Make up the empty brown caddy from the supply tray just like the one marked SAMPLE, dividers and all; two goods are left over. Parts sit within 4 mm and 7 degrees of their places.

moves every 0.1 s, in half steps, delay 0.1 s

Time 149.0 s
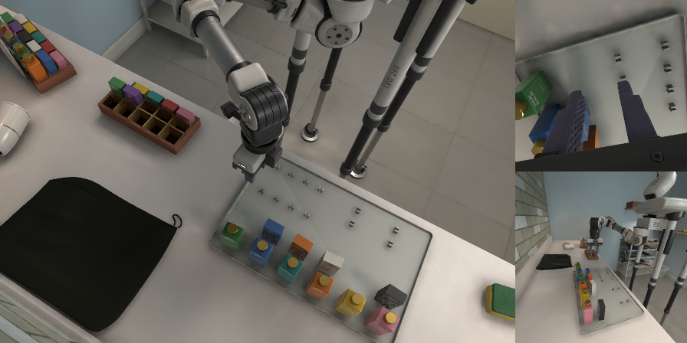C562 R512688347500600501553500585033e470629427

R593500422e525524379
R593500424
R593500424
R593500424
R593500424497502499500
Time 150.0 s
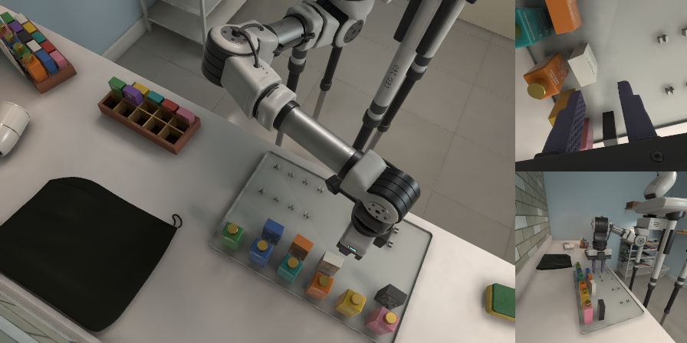C562 R559688309500600501554500584033e496631373

R592506425
R587514430
R566540445
R542562464
R518562482
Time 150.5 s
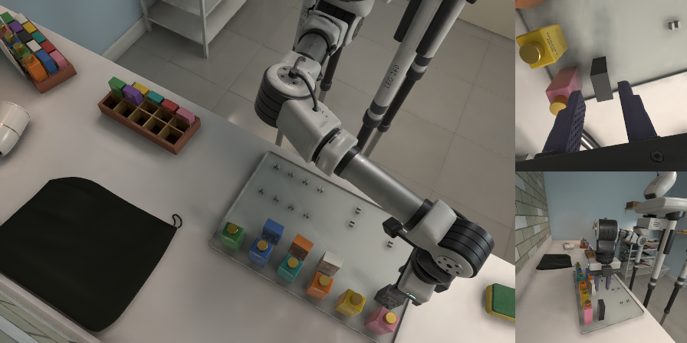C562 R582691291500600501555499583033e520635357

R505544493
R500522500
R498508501
hold
hold
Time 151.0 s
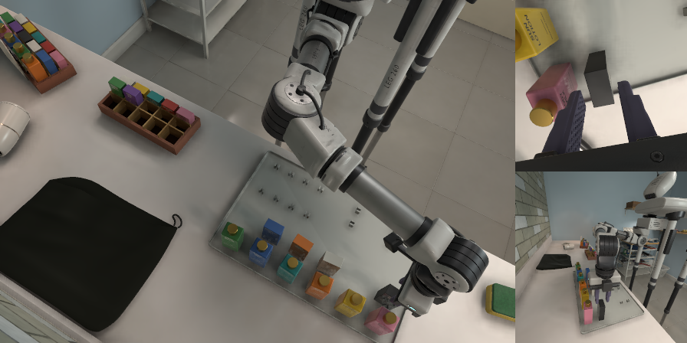C562 R584701289500600501555499583033e522640355

hold
R500510500
R500520500
R500530500
R500530500
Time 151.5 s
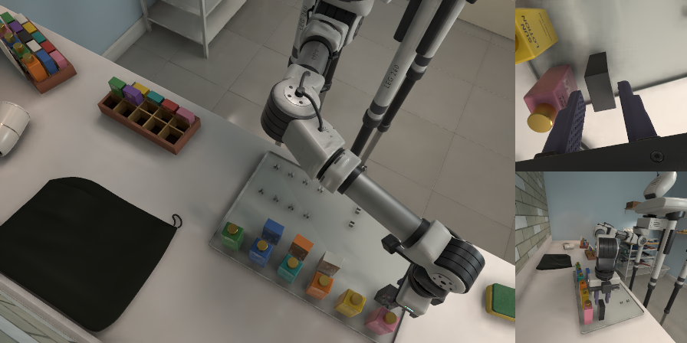C562 R584704289500600501555499583033e522641354

R498524501
R498516501
hold
hold
hold
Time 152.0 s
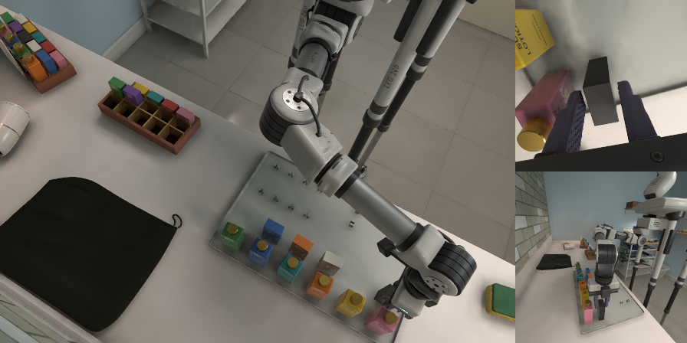C562 R584708289500600501555499583033e521644354

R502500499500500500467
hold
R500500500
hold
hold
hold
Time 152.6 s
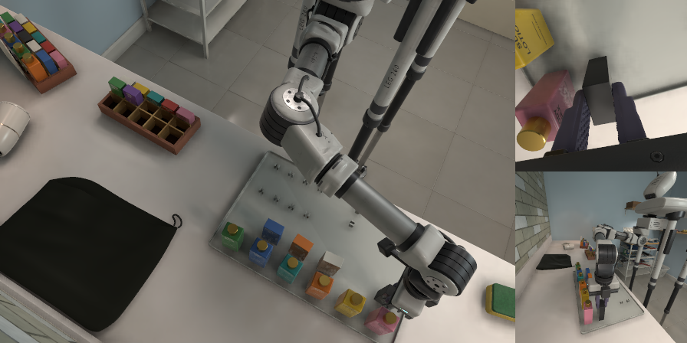C562 R584708289500600501555499583022e521644354

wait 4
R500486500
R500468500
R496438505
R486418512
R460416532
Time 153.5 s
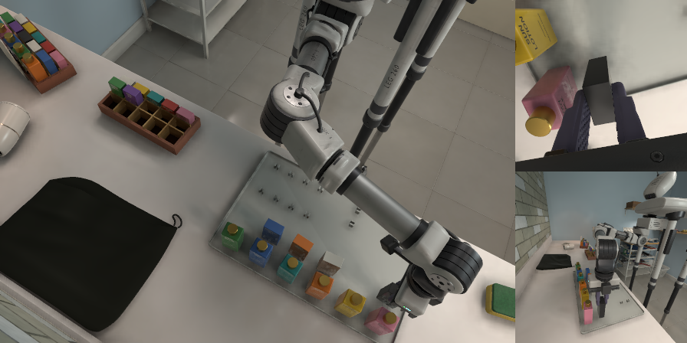C562 R583702289500600501555499583022e521641355

R436430554
R417448566
R412462573
R408470575502498499500
R408474575
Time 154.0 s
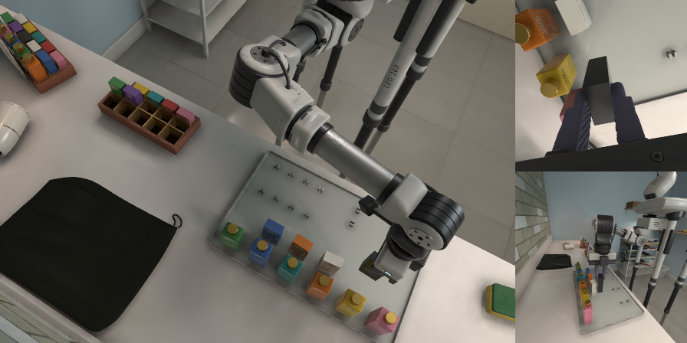C562 R568686302500600500555500583021e505630367

R407478576501498502500
R407482578
R406484579
R405486577502498499500
R405490577
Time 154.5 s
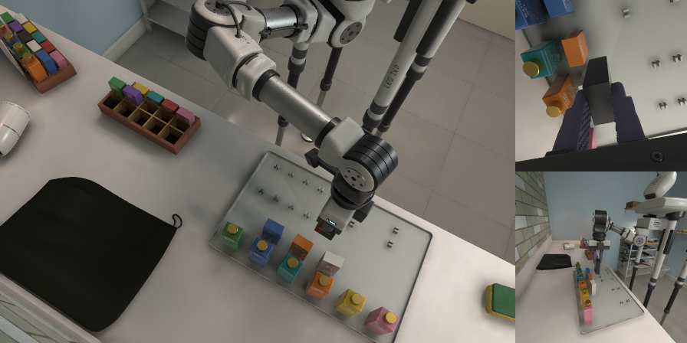C562 R544680321500600500554501584021e485626389

R406492579
R406492579
R406492579500498500500
R405494577
R405492577
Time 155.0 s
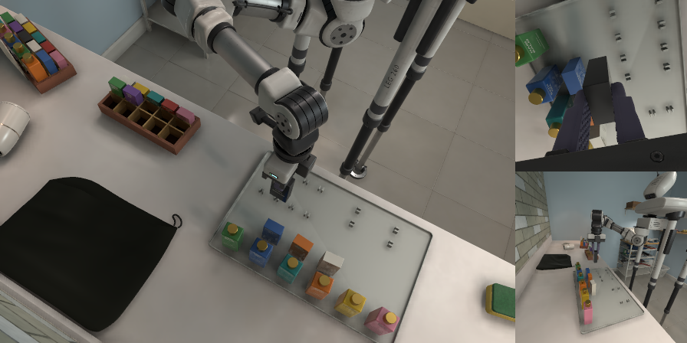C562 R520678340500600500553500585021e472628416

R407492578
R407492578503498501500
R406492579
R405492577
R407492576e518498603
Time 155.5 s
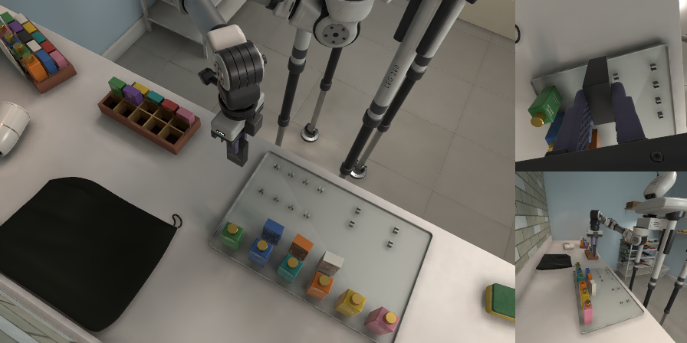C562 R497676360500600500552500586021e468633444

R407494578500498500500e525492600
R407492578
R407492578e528498580
R407492576e533486573
R407492578501498502500e531492563
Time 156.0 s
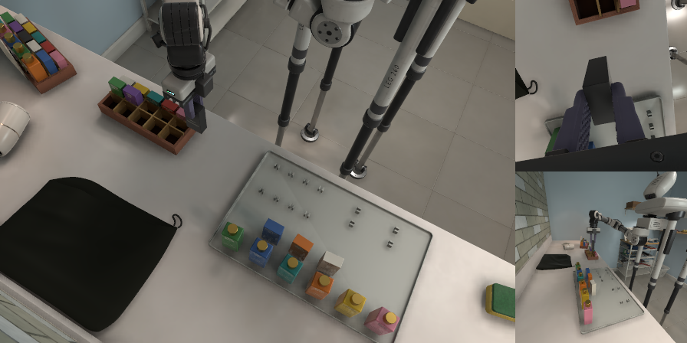C562 R473674379500600499551500586021e473634468

R407492578
R407494578
R407500576e527488538
R413512570e526484532
R437540553501498502500
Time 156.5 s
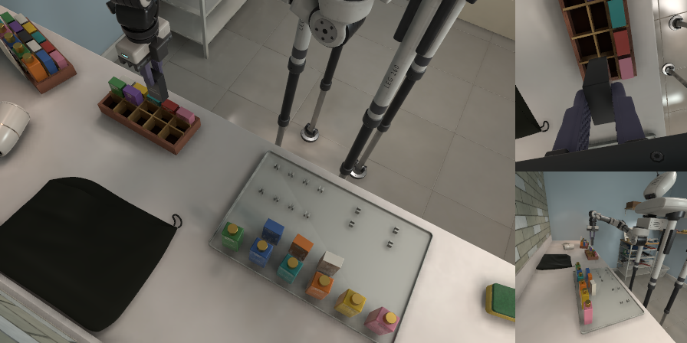C562 R449673398500600499550501587021e480634481

R462566531
R484566513
R495546503
R502522499
hold
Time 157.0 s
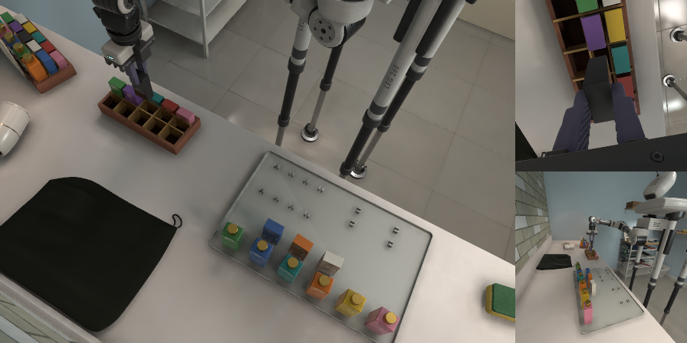C562 R439685406500600500549501587021e481639486

hold
hold
R500518500
R500538500
R500550500
R502548499
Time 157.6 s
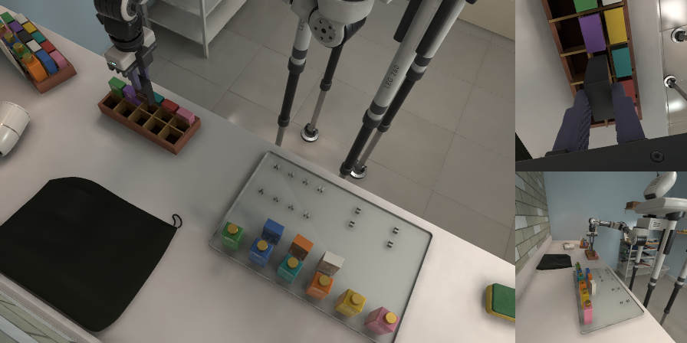C562 R440689406500600500549501587021e481641486

R502538499
R500528500
R500528500
R500532500
R500534500
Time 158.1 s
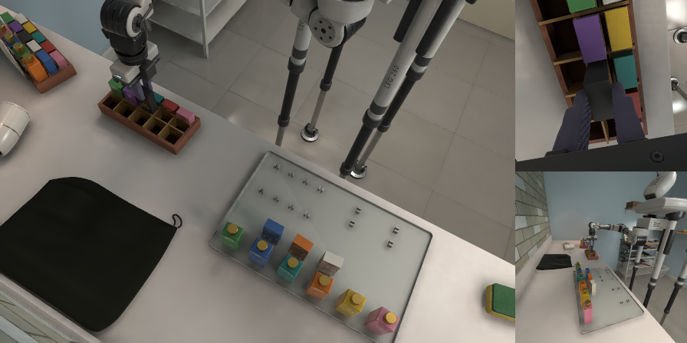C562 R440699406500600500549501587021e480646487

R500534500
R500530500
R500524500
R500512500
hold
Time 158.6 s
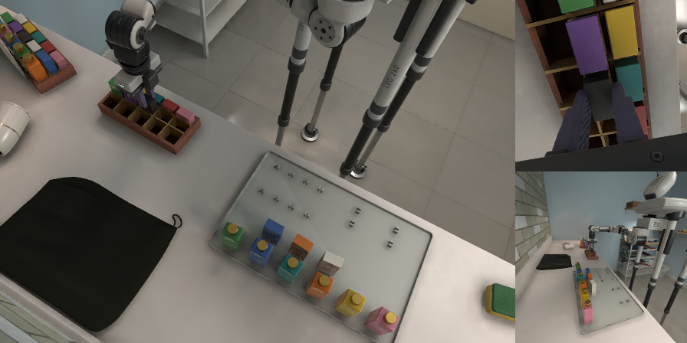C562 R440706406500600499549501587021e480649487

hold
R500502500
R500492500
R500478500
R500464500
R500460500
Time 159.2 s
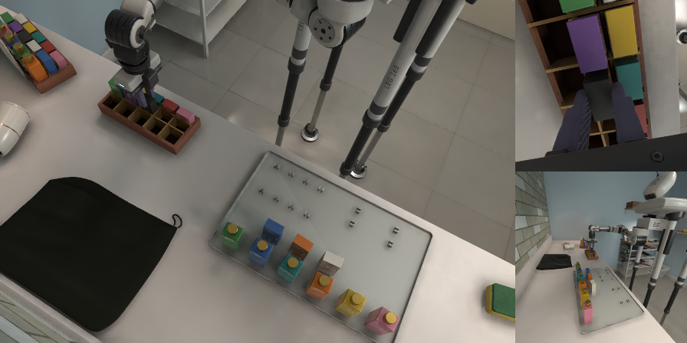C562 R440704406500600500549501587021e480648487

R500462500
R500468500
R500476500
R500486500
hold
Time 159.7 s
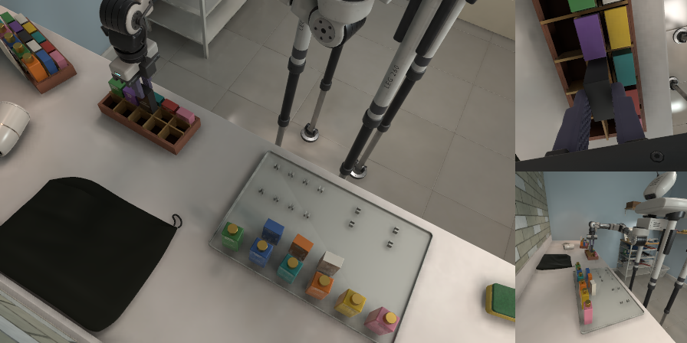C562 R440696406499600500549501587021e480644487

hold
hold
R498504501
R498506501
R498512501
R500518500
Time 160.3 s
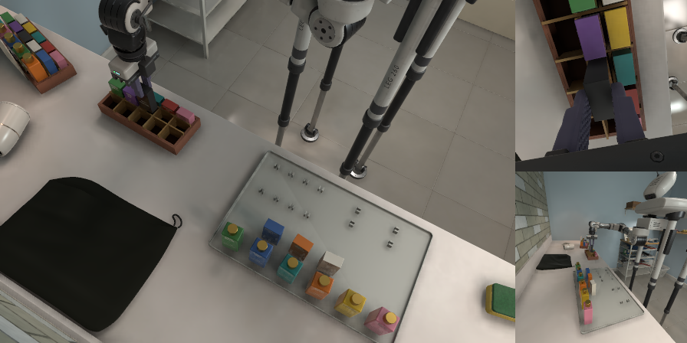C562 R440696406500600500549501587021e480644487

R500526500
R500532500
R500536500
R500536500
R500530500
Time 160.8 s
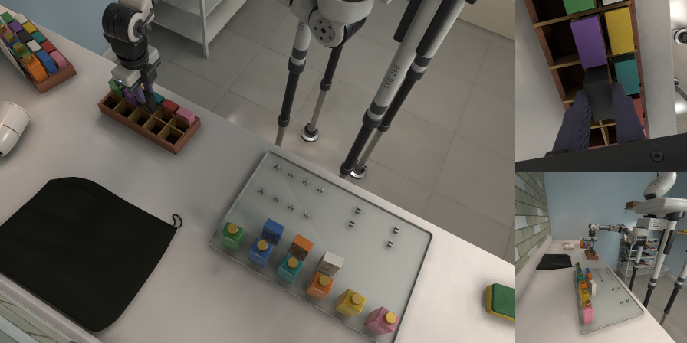C562 R440703406500600500549501587021e480647487

R502522499
R500512500
hold
R500510500
hold
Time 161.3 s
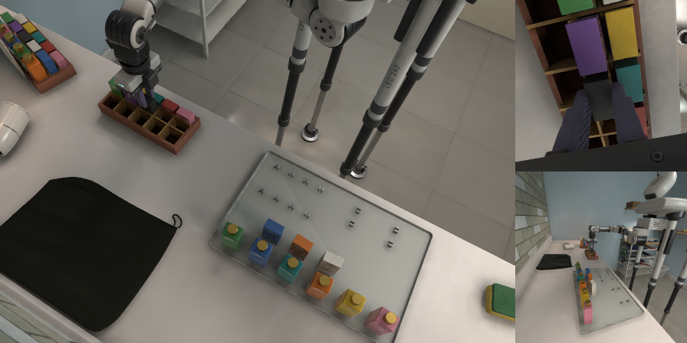C562 R440706406500600499549501587021e480649487

hold
R500502500
R500492500
R500478500
R500466500
R501460502
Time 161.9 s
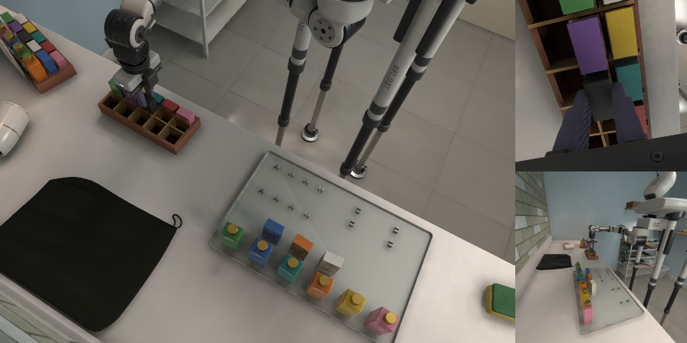C562 R440704406500600500549501587021e480648487

R500462500
R500468500
R500476500
R500486500
hold
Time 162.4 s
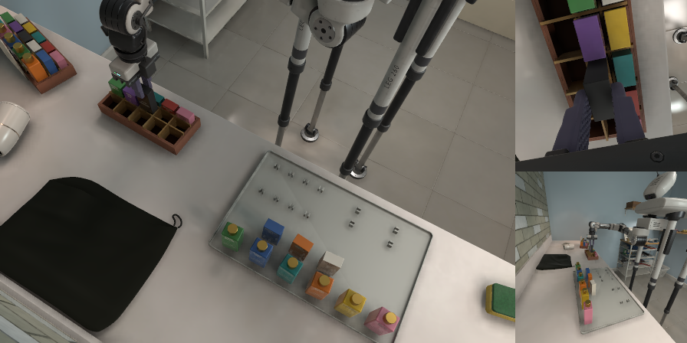C562 R440695406499600500549501587021e481643487

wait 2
R500502500500502500500
R500506500
R500512500
R500520500
R500526500
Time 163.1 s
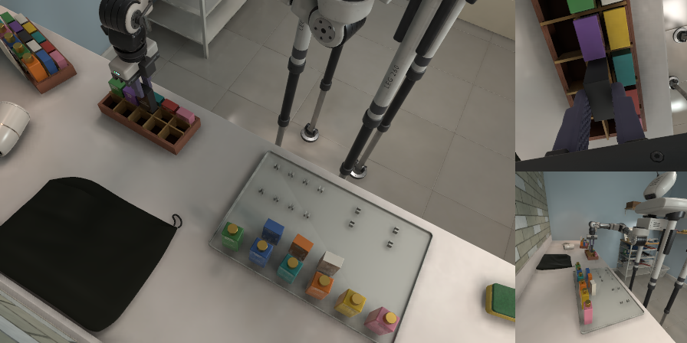C562 R440696406500600500550501587021e481644487

R500532500
R500536500
R500536500
R500530500
R502522499
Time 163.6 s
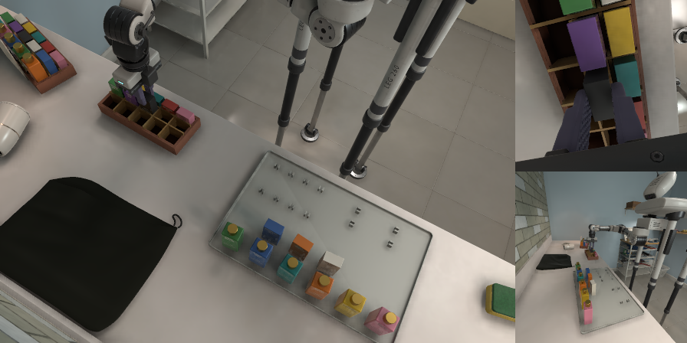C562 R440704406500600500550501587021e480648487

R500512500
hold
hold
R500502500
R500492500
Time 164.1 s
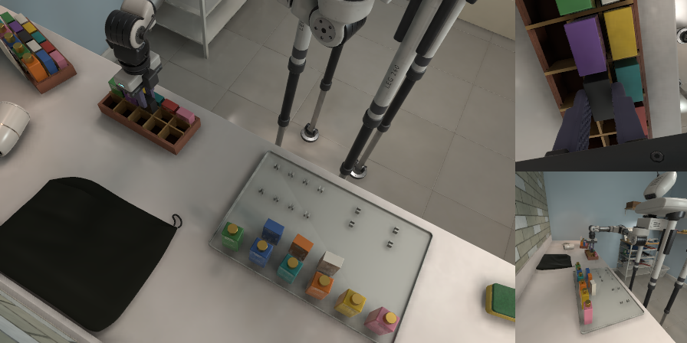C562 R440706406500600499550501587021e480649488

R500478500
R500464500
R500460500
R500462500
R500468500
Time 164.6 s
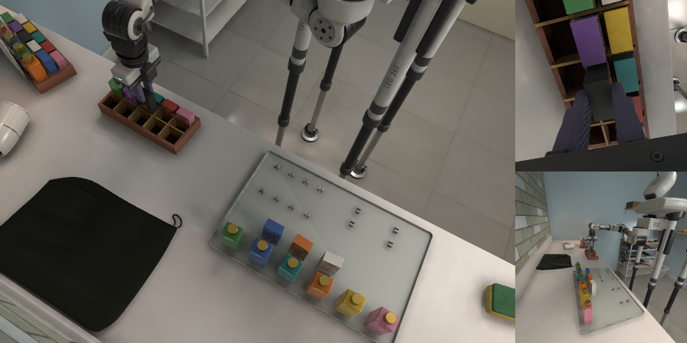C562 R440699406499600499550501587021e480646487

R500476500
hold
hold
R500500500
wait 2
R500502500
R500504500
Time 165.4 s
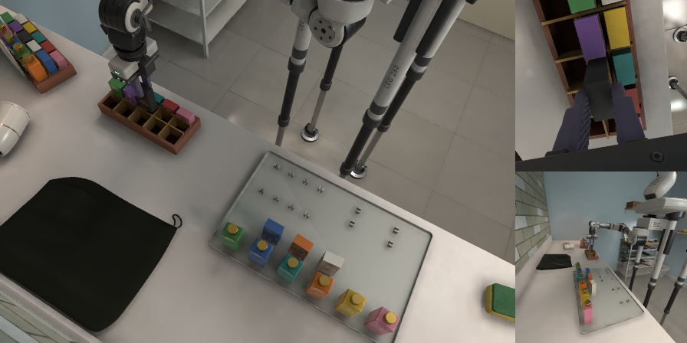C562 R440695406500600500550501587021e481643487

R500512500
R500518500
R500526500
R500532500
R500536500
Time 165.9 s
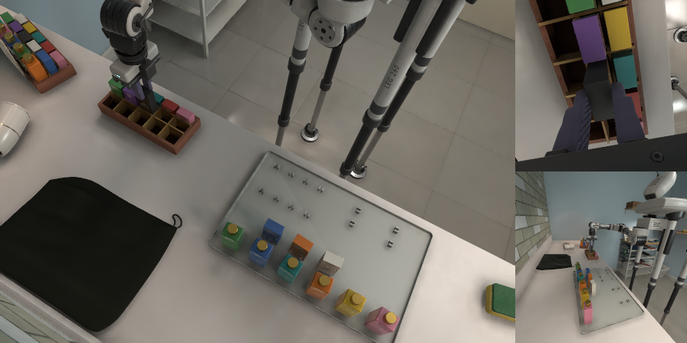C562 R440699406500600499550501587021e480645487

R502536499
R500530500
R500524500
R500512500
hold
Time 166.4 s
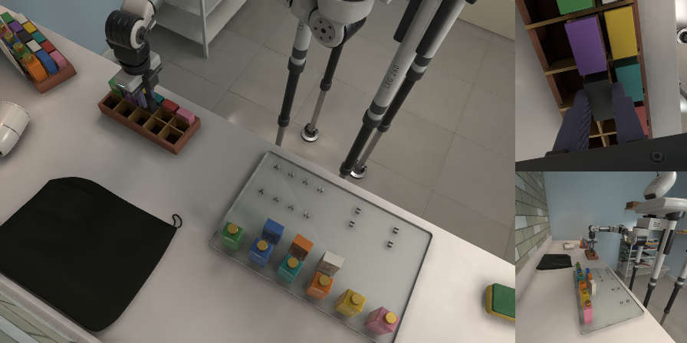C562 R440706406500600499550501587021e480648487

hold
R500502500
R500492500
R500478500
R500464500
R500460500
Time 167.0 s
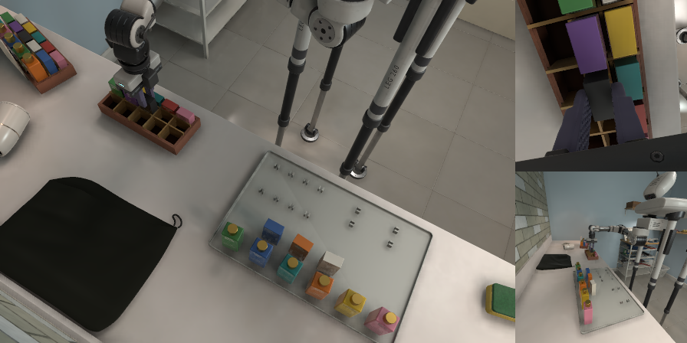C562 R440704406500600500550501587021e480648487

R500462500
R500468500
R500476500
R500486500
hold
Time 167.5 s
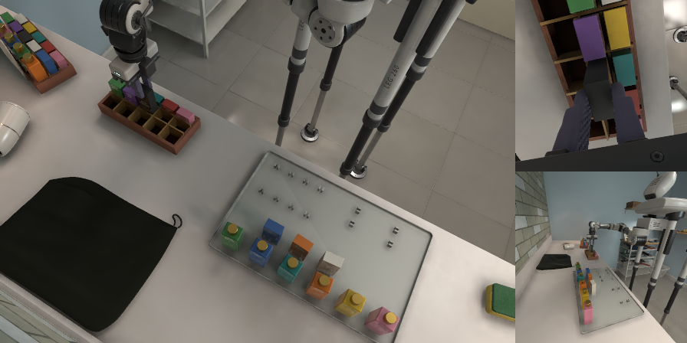C562 R440696406500600500550501587021e481643487

hold
hold
R500504500
R500506500
R500512500
R500518500
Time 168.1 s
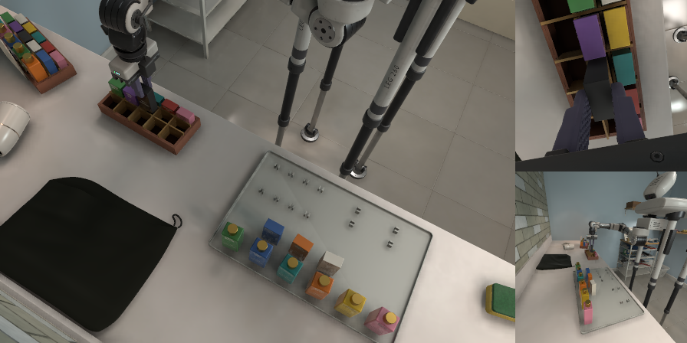C562 R440696406500600500550501587021e481643487

R500526500
R500532500
R500536500
R500536500
R500530500
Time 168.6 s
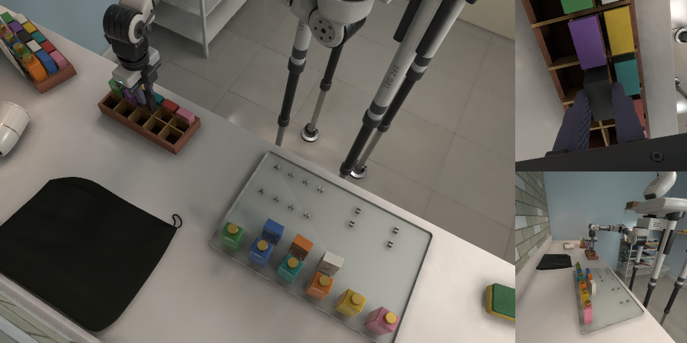C562 R440703406500600500550501587021e480646487

R500522500
R500512500
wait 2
R500506500
R500502500500500500512
hold
R500500500
hold
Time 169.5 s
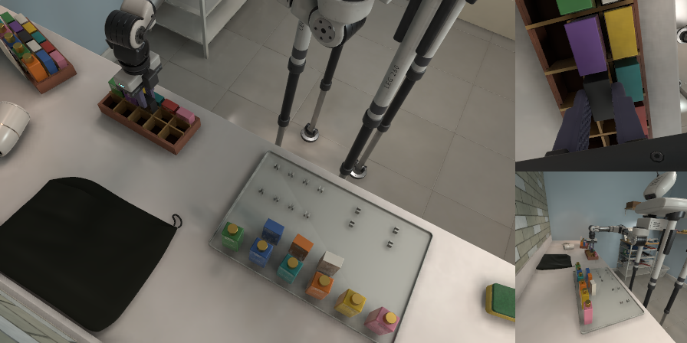C562 R440706406500600499550501587021e480648487

hold
hold
R500500500
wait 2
R500486500
R500468500
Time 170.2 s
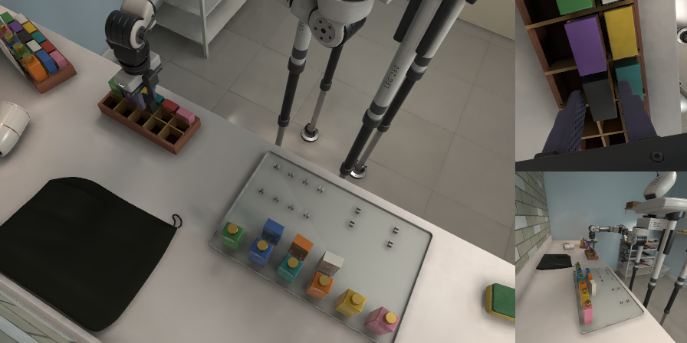C562 R440706406500600499550501587033e480648488

R502438499
R510420493
R533422469
R559442444500498500500
R579470427
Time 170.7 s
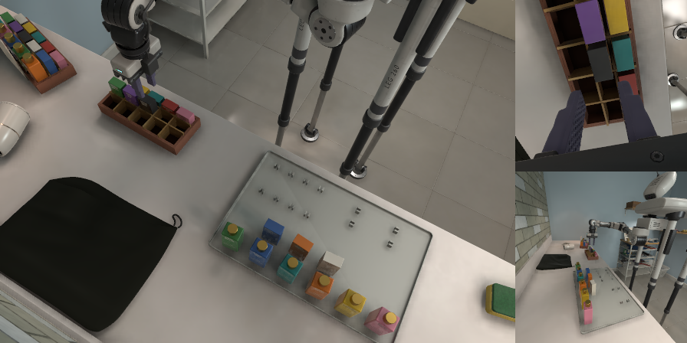C562 R444690402500600499550501587033e481641486

R587488421502498499500
R589500420500498500500
R591500419500496500500
R591502419
R590500417499498498500
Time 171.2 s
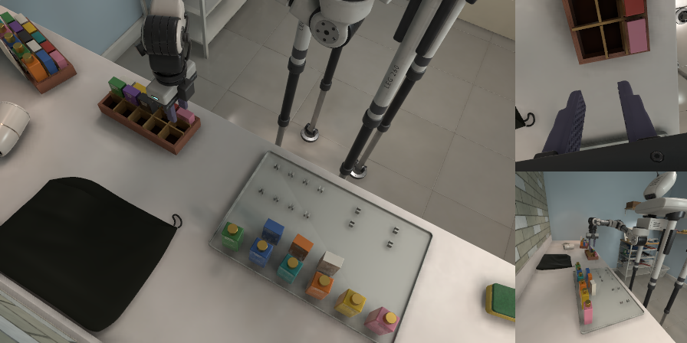C562 R466687383499600500548500588033e476635474

R589502420499498498500
R591500419
R591500419500496500500
R590500417
R591502419499496498500
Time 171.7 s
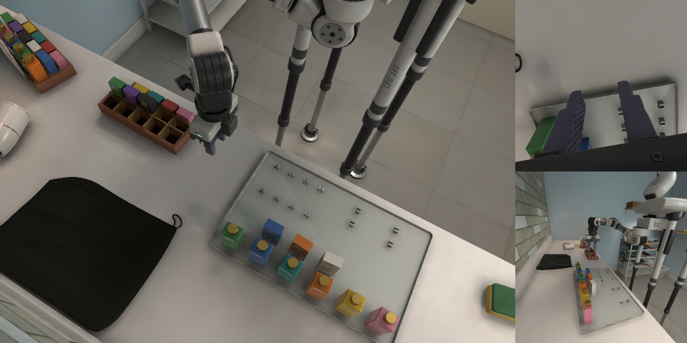C562 R489688362499600501546500589033e470630453

R591502419
R589500420e499510386
R590500417500498500500e501526380
R590502417e510520382
R591502419500496500500
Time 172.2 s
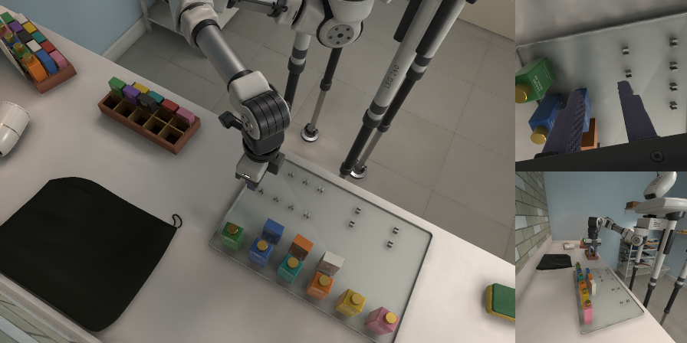C562 R512688342500600501544499590033e469631424

R589500420
R591500419
R589500420497498499500
R591502419497496499500
R589506420
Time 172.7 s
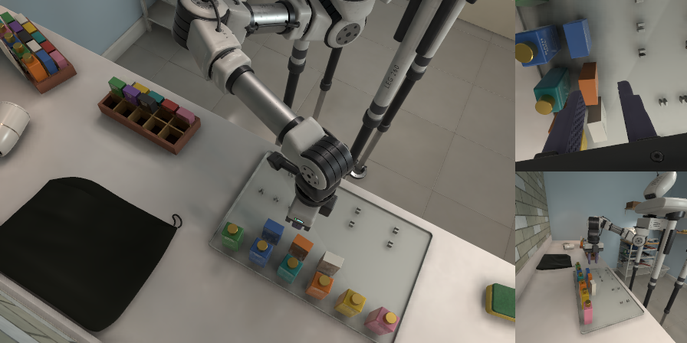C562 R535688321500600501542499591033e479630396

R585514424500498500500
R564540442500498500500
R543562462
R519562481
R506544495
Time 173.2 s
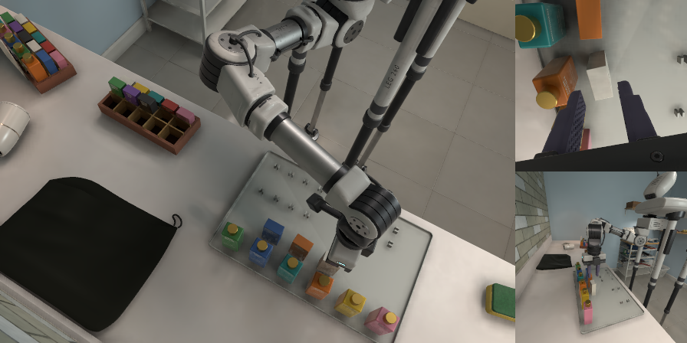C562 R552697307500600501540499591033e493634375

R500522500
hold
hold
R498510501
R498520501500498500500
R498530501
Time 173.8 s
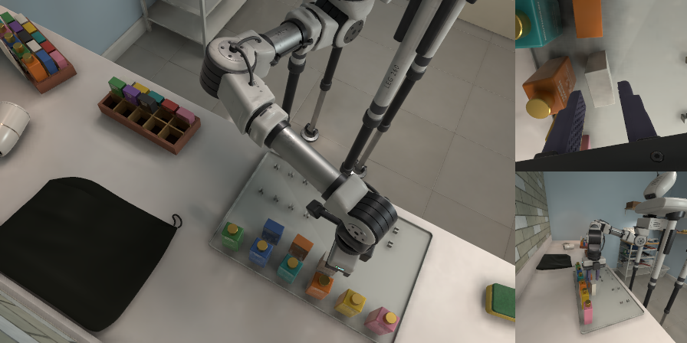C562 R552702306500600501540500591033e493637374

R500532500
R500526500
R500514500
R500506500
hold
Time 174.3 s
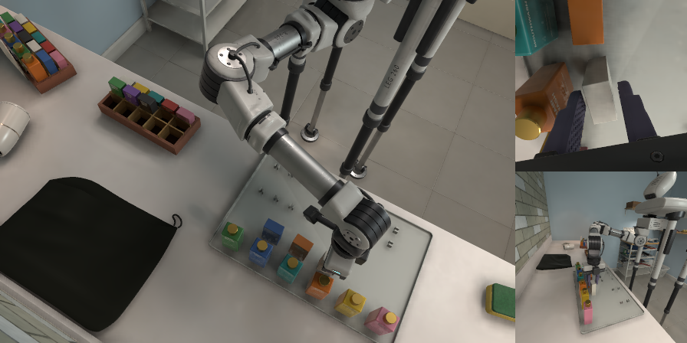C562 R552708307500600501540499592033e493640373

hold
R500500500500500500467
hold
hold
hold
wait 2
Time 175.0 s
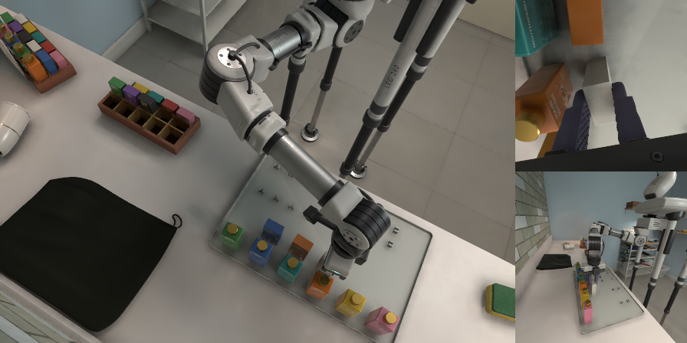C562 R552708307500600501540499592022e493640373

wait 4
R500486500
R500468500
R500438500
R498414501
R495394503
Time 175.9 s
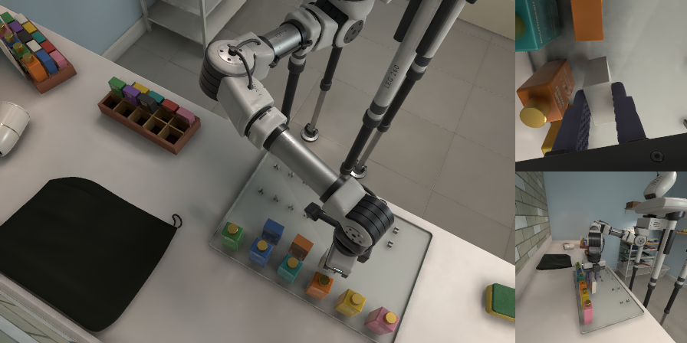C562 R552702307500600501540499592022e493637374

R488392511
R464412535500502500500
R438444559
R417472575
R413486579502502499500
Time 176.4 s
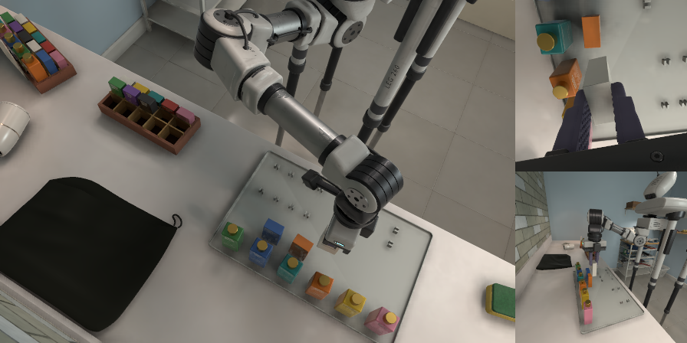C562 R545680313500600500540500591021e489627383

R412494582502504499500
R412496582
R410496583503504501500
R412496582
R412496582500504500500
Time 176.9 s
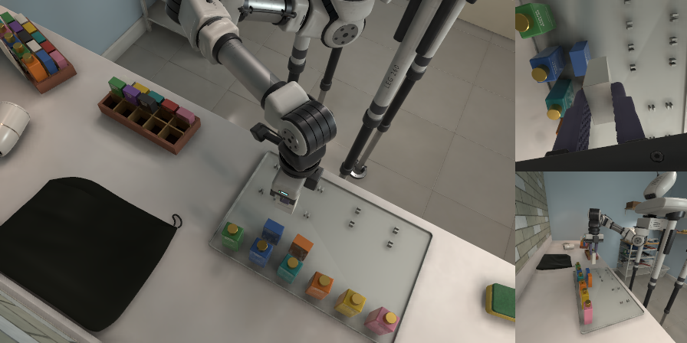C562 R523677333500600500543500590021e475626409

R412496582
R412496582502502499500
R412496582503502501500
R412496582503504501500
R412494582
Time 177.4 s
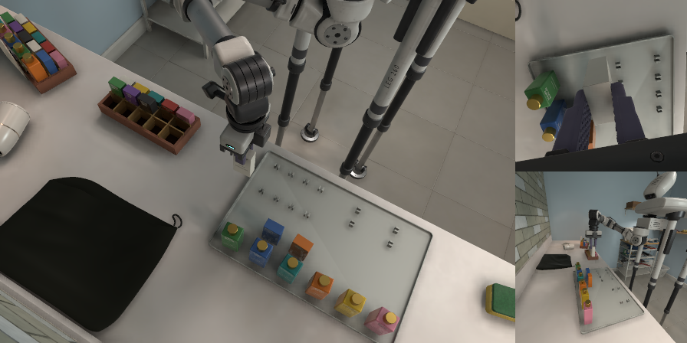C562 R501676354500600501545499589021e468630437

R412494582500504500500
R412496582
R412496582501504502500e528490593
R412496582e534484586
R412494582503504501500e531494576
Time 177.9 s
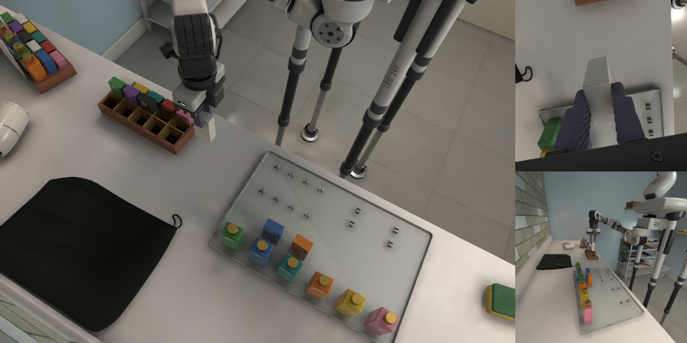C562 R478675374500600500547500588021e471634463

R412496582e525510566
R411498580e534488561
R416506578500502500500e533488555
R435532561
R456558541501502502500
